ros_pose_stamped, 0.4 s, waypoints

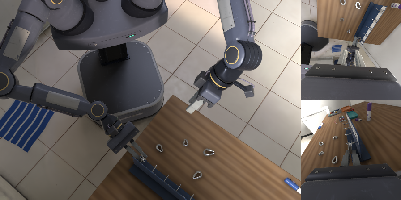R 644 -33 42, 79 47 -39, 44 -88 -15, 9. L 593 143 272, 7 -49 -87, 75 -55 37, 26. Camera 887 -70 1105, -38 11 -92, 29 96 -1
right_pose: {position: {x: 0.6444, y: -0.0328, z: 0.0417}, orientation: {x: -0.821, y: -0.153, z: -0.518, w: 0.187}}
right_gripper: {position: 0.0092}
left_pose: {position: {x: 0.5927, y: 0.1428, z: 0.2723}, orientation: {x: 0.877, y: 0.405, z: -0.074, w: 0.247}}
left_gripper: {position: 0.0264}

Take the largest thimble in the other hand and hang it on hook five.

right_pose: {position: {x: 0.6441, y: -0.0335, z: 0.0418}, orientation: {x: -0.821, y: -0.153, z: -0.518, w: 0.187}}
right_gripper: {position: 0.0242}
left_pose: {position: {x: 0.5927, y: 0.1427, z: 0.2723}, orientation: {x: 0.877, y: 0.405, z: -0.074, w: 0.246}}
